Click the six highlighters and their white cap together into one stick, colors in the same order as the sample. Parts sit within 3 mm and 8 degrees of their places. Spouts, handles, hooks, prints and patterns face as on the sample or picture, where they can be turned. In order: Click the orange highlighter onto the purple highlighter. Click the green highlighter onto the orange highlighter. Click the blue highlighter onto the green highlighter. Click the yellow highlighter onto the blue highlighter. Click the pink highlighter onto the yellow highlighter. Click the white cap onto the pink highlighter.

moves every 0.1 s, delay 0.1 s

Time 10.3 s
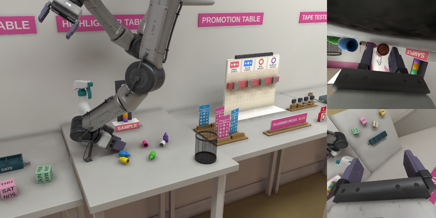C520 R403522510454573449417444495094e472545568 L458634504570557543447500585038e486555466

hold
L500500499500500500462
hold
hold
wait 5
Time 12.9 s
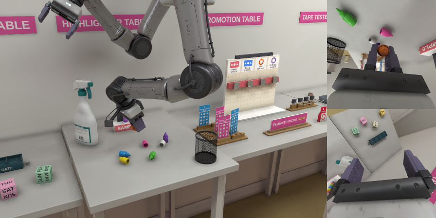C520 R403522510454573449417444495094e472545568 L479615505530594518447500585021e533553452

L521496512490500516500
L520496512490500516500
L520496512490500516500
L519497512490500516500
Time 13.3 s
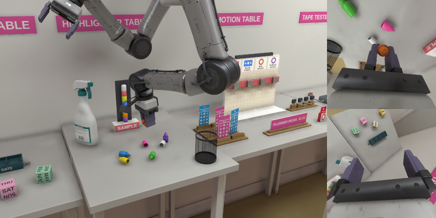C520 R403522510454573449417444495094e472545568 L488613510506600503447500585021e544549454

L519498511490500517500
L519499511490500517500
L518500511490500516500
L517502510490500516500
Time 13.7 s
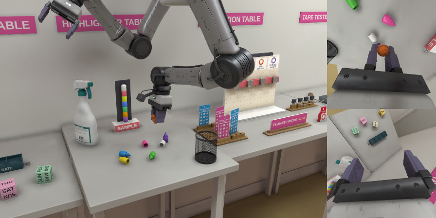C520 R403522510454573449417444495094e472545568 L495612515485598491447500585021e552546457

L515505509489500516500
L514512508489501516500
L510519507490501516500e497503514
L506524504493500512500e491506512
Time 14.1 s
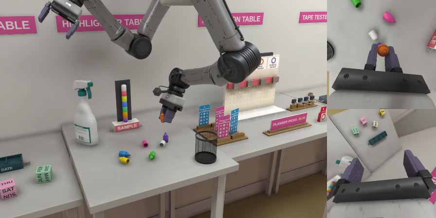C520 R403522510454573449417444495094e472545568 L503616519459588474447500585021e557544465

L502524501496500507500
L500514500
hold
hold
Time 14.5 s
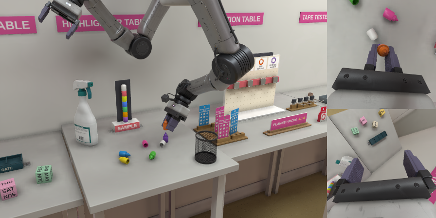C520 R403522510454573449417444495094e472545568 L504624520451582470447500585021e554546468

L501504499
L500508499
L500510499
L500511500
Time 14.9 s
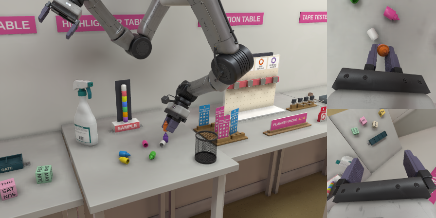C520 R403522510454573449417444495094e472545568 L504626519451582470447500585021e553546468

L500511500
L500510501
L500508500
L500506500
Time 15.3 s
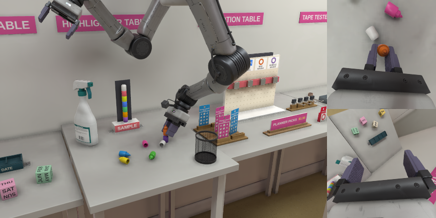C520 R403522510454573449417444495094e472545568 L504630520451582470447500585021e551547470

L500506498
L500507497500500499500
L500507497
hold
hold
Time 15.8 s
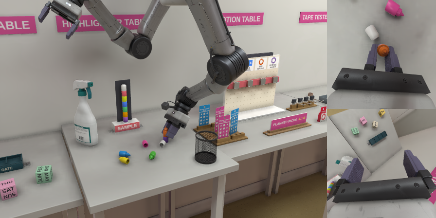C520 R403522510454573449417444495094e472545569 L504631520451582470447500585021e551547470

L500504498
L500501500500500499510
L500500500500500500509
hold
hold
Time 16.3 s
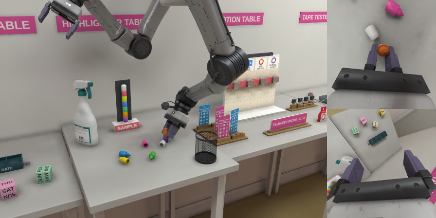C520 R403522510454573449417444495094e472545568 L504631520451582470447500585028e551548470

hold
hold
L500498500500500500508
L503486502
L507471504
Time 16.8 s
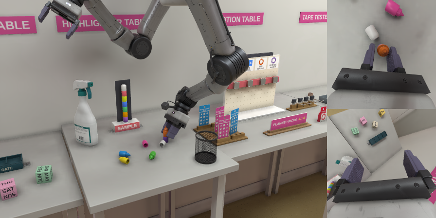C520 R403522510454573449417444495094e472545568 L504630520451582470447500585030e552547470

L510460503502498497500e520488490
L509456501503496495500e521487488
L503464494506494492500e518488489
L498477488508492489500
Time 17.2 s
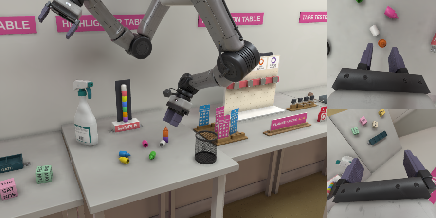C520 R403522510454573449417444495094e472545569 L508614521457586471444500583038e561542465

L494488483509491488500
L493494482510491488500
L493497481510491488500
L493499481510491488500
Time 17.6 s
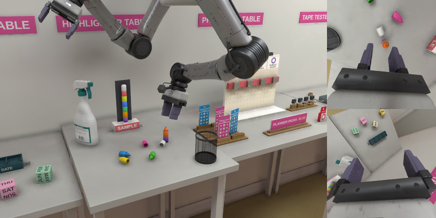C520 R403522510454573449417444495094e472545569 L505609513477595480434500575038e563540460

L492501481511491489500
L491501481512491489500
L491501481512491490500e493502482
L492502481512491490500e492502481
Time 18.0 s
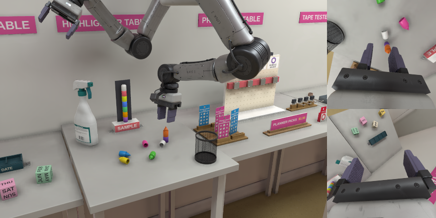C520 R403522510454573449417444495094e472545569 L502609505495600495424500565038e561540453

L492502481512491490500e492501481
L491501482513491491500
L491501482513491491500
L491502482513491491500
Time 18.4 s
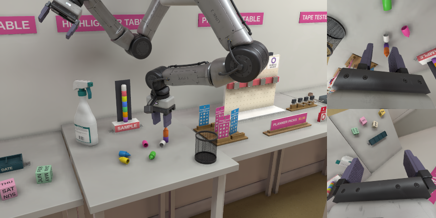C520 R403522510454573449417444495094e472545569 L498609497509599514416500554038e558540445

L491503483514491492500
L491503483514491493500
L491504483514491493500
L492506484515491494500
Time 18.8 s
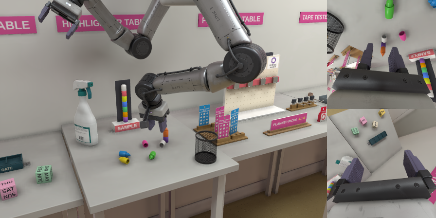C520 R403522510454573449417444495094e472545569 L494610491516593532410500544038e555540440

L492508486515491494500
L492511487515491494500
L492518490515491496500
L494525494515491496500
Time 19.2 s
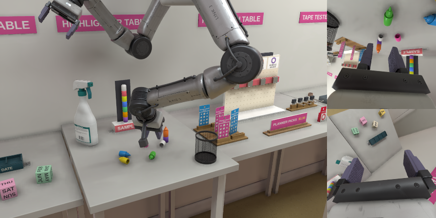C520 R403522510454573449417444495094e472545569 L491614484519582554405501532038e551540435

L498527500511494497500
L499524503506496499500
L500514502
L501505500
